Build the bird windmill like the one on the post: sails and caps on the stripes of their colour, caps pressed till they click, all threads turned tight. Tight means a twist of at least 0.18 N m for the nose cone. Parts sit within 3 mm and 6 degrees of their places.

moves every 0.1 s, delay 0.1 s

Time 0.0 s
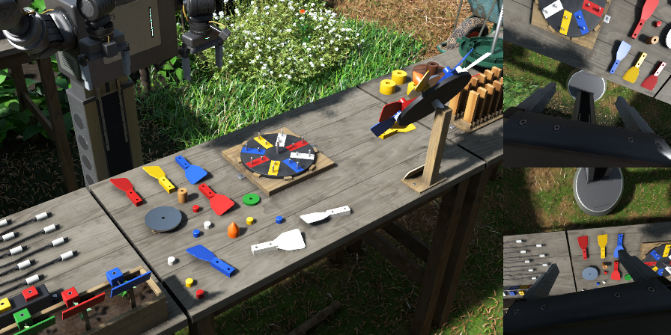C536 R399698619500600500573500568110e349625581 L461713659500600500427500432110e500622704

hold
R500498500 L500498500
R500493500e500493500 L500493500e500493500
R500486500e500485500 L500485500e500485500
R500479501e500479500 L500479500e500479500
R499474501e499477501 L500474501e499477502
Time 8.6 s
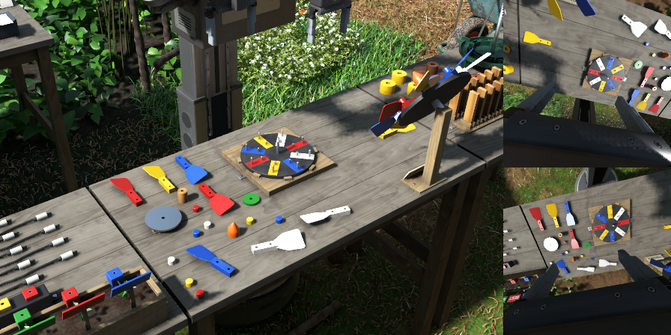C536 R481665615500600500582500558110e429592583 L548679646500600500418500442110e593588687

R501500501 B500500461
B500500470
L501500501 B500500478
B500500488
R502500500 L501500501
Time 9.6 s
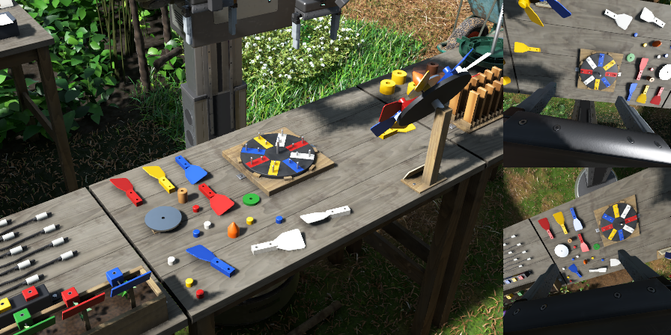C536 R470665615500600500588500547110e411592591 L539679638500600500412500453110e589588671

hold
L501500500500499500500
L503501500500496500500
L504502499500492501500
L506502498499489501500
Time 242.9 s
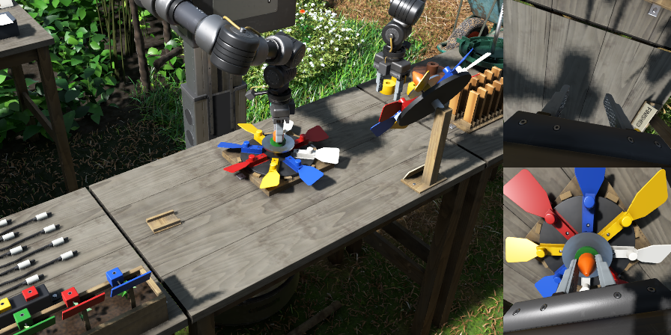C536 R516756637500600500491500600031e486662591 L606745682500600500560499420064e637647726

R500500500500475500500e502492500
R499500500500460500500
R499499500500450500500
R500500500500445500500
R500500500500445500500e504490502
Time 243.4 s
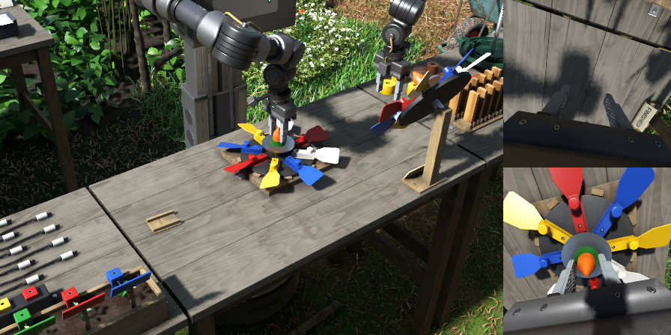C536 R516756637500600500435500576041e487659592 L606745682500600500560499420064e637647726

R500500500500444500500
R500500500500445500500
R500500500500444500500e505490504
R500500500500444500500
R500499500500444500500
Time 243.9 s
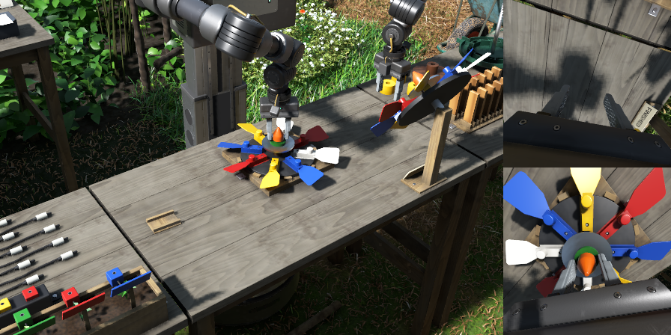C536 R516756637500600500401500485041e489654593 L606745682500600500560500420064e637647725

R500500500500444500500e501497501
R499500500500444500500e500501501
R500500500500444500500
R500500500500444500500
R500500500500445500500e499503500
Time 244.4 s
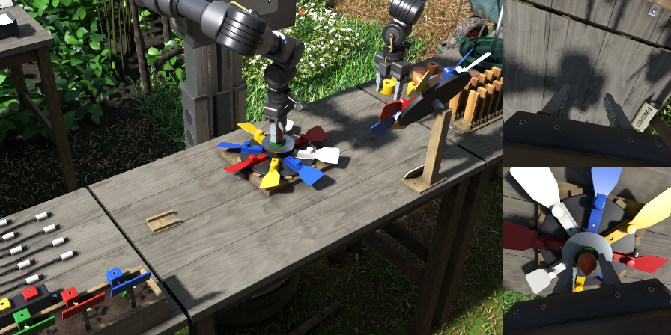C536 R516756637500600500459500409041e490652594 L606745682500600500560500420064e637647726

R499500500500444500500
R499500500500445500500
R500500500500444500500e499501499
R500500500500444500500
R500500500500444500500
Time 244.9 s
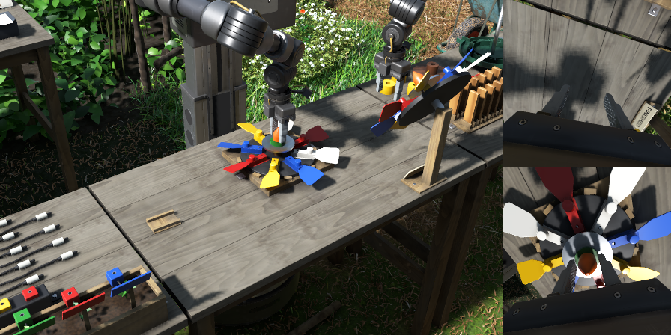C536 R516756637500600500555500417041e490652594 L606745682500600500560499420064e637647725

R500500500500444500500e500499500
R499500500500444500500e497505498
R499500500500446500500
R500499500500454500500
R500500500500465500500
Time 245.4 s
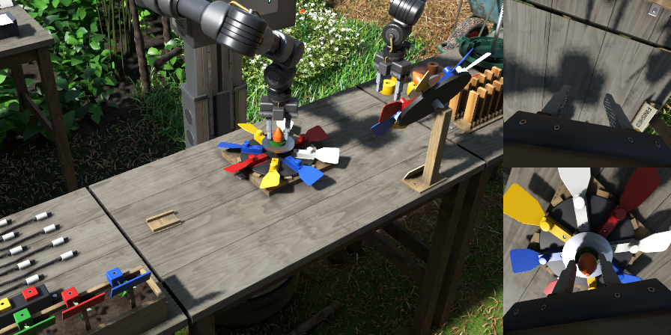C536 R516756637500600500600500500041e490652594 L606745682500600500560500420064e637647726

R500500500500480500500
hold
hold
hold
R500500500500500500460
hold
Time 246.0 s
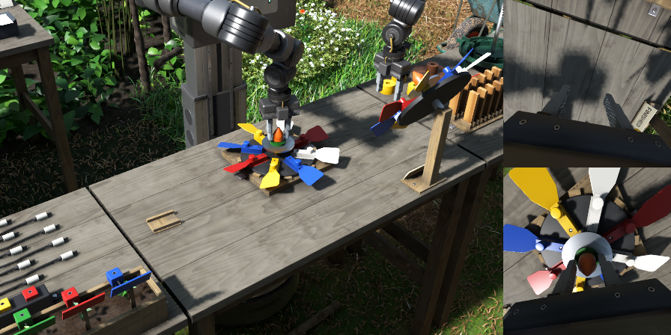C536 R516756637500600500597500524041e491650595 L606745682500600500560500420064e637647726

hold
hold
hold
hold
R500501500500507500500
R500503500500519500500
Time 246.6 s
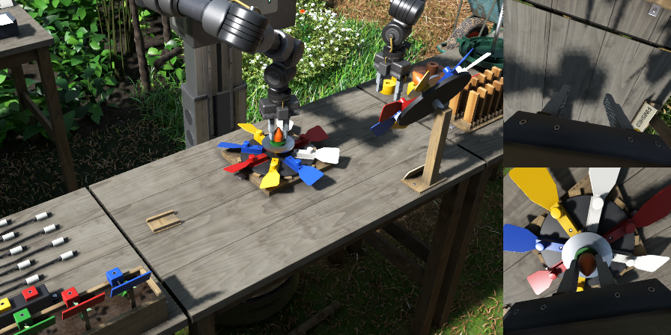C536 R516756637500600500597500524030e491650595 L606745682500600500560500420064e637647726

R499505500500534500500
R499505500500548500500
R499505500500557500500
R499505500500560500500
R499505500500559500500e496514498
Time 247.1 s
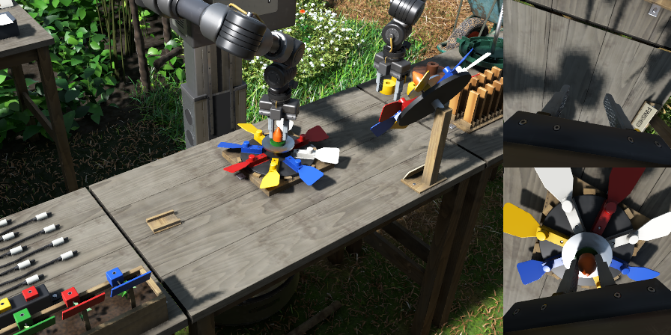C536 R516756637500600500592500460030e489654593 L606745682500600500560499420064e637647726

R499505500500559500500e496512498
R499505500500560500500e496512498
R499505500500560500500
R499505500500559500500
R499505500500560500500
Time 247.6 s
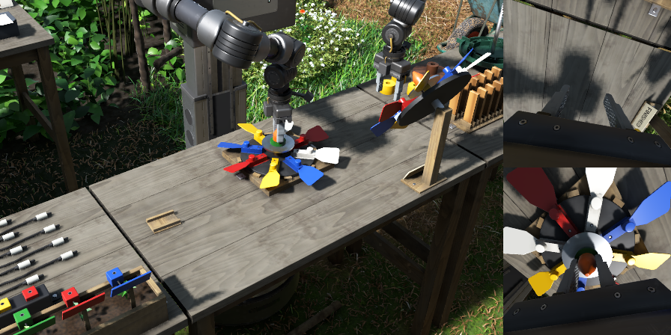C536 R517756637500600500511500401030e487659592 L606745682500600500560499420064e637647725

R499505500500560500500e498508500
R499505500500560500500e502500502
R499505501500559500500e500502500
R499505501500559500500e498509500
R499505501500559500500e501502501
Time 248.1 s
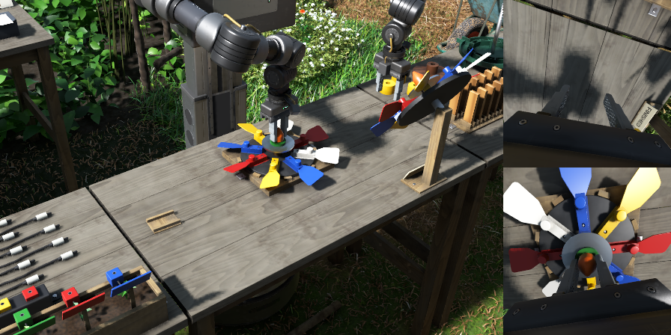C536 R516756637500600500418500443030e486661591 L606745682500600500560499420064e637647725

R499505501500560500500e501502501
R499505501500560500500e499506500
R499505501500559500500e500505501
R499505501500559500500e501502501
R500505501500559500500e499506500
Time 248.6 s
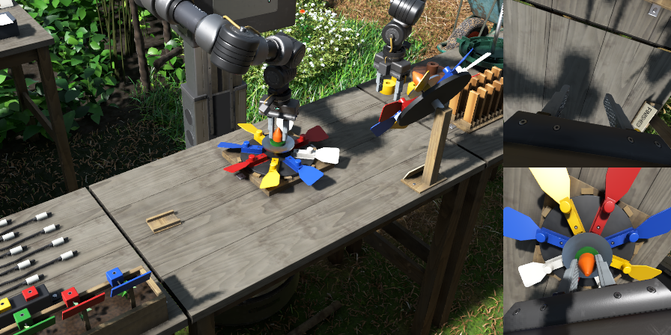C536 R516756637500600500410500544030e486661591 L606745682500600500560499420064e637647725

R500505501500560500500e500503500
R500505501500559500500e502499501
R500505501500553500500e500503500
R500505500500544500500e498509500
R500505500500529500500e497509499
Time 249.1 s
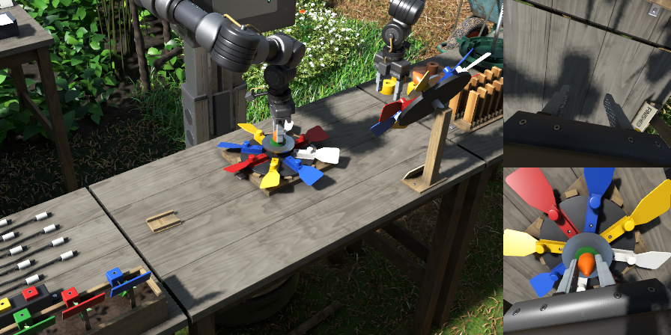C536 R516756637500600500490500600030e486661592 L606745682501600500560499420064e637647725

R500505500500514500500e499505500
hold
hold
R500502500500500500510
R500501500500498500500
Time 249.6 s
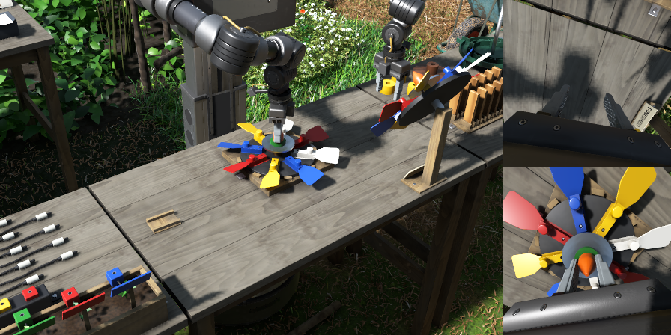C536 R516756637500600500516500599030e486662591 L606745682501600500560499420064e637647725

R500500500500487500500
R500500500500474500500
R499499500500459500500
R499500501500448500500e504491502
R500500500500442500500
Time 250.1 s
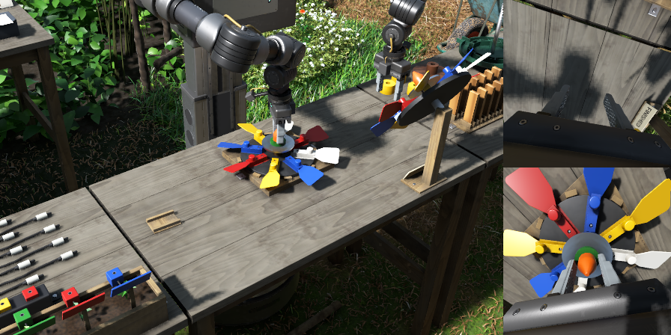C536 R516756637500600500472500596040e486661592 L606745682500600500560499420064e637647725

R500500500500442500500
R500500500500442500500e505489503
R499500500500441500500
R500500500500441500500
R499500500500441500500e505490504
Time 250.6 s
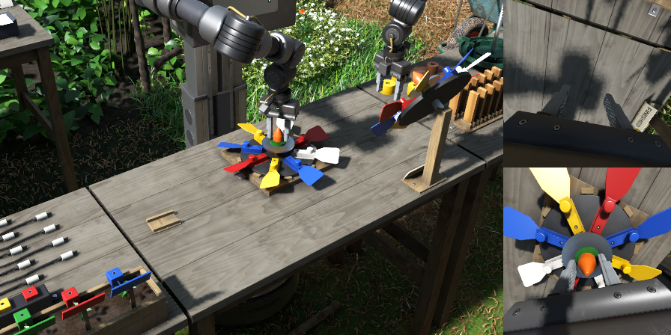C536 R516756637500600500403500523040e489655593 L606745682500600500560500420064e637647725

R500500500500442500500
R500500500500442500500e501498501
R500500500500442500500
R500500500500441500500
R500500500500441500500e499500499
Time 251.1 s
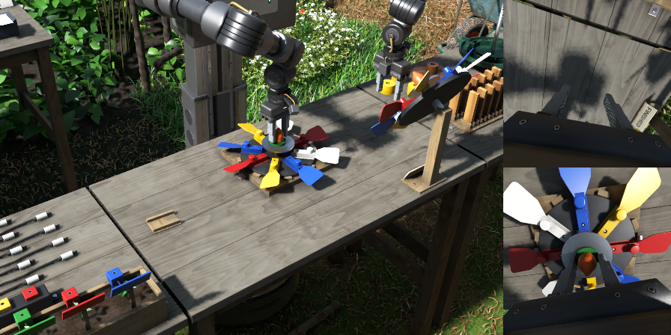C536 R516757637500600500432500427040e490652594 L606745682500600500560500420064e637647726

R500500500500441500500e497503497
R499500500500441500500
R499500500500441500500e500499500
R500500500500442500500e498503499 Le500501502
R500500500500441500500
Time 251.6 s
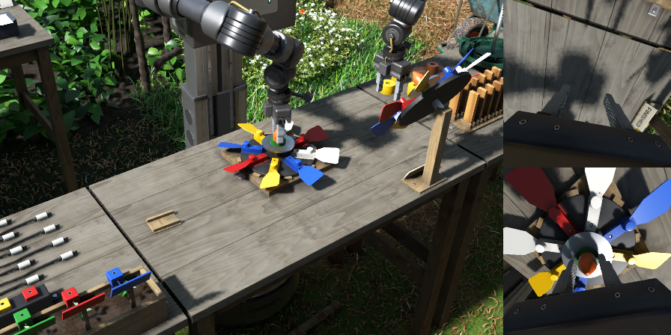C536 R516757637500600500530500405040e490652594 L606745682500600500560500420064e637647726

R500499500500441500500e500497500
R500500500500441500500e498502498
R500500500500441500500
R500500500500443500500
R500500500500452500500e498502498
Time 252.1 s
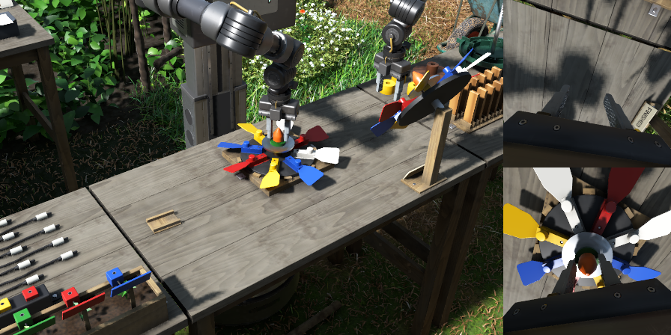C536 R516756637500600500598500480040e490652594 L606745682500600500560500420064e637648726

R499500500500464500500
R499500500500479500500
hold
hold
hold
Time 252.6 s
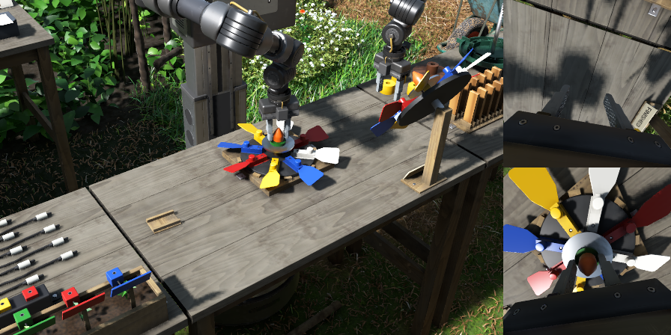C536 R516756637500600500597500523040e490652594 L606745682500600500560499420064e637648726

R500500500500500500460
hold
hold
hold
R500501500500507500500
R500503500500519500500
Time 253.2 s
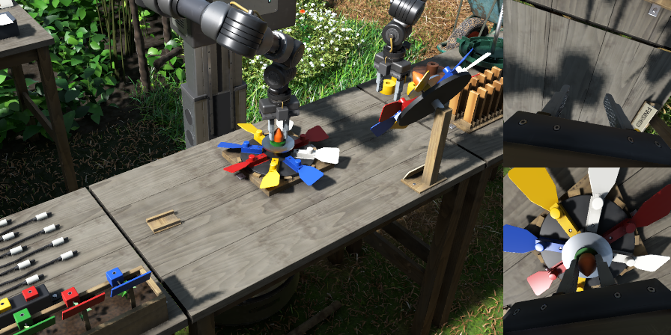C536 R516756637500600500597500523031e490652594 L606745682500600500560500420064e637648726

R500505500500534500500
R500505500500548500500
R500505500500556500500
R499505500500560500500
R499505500500560500500
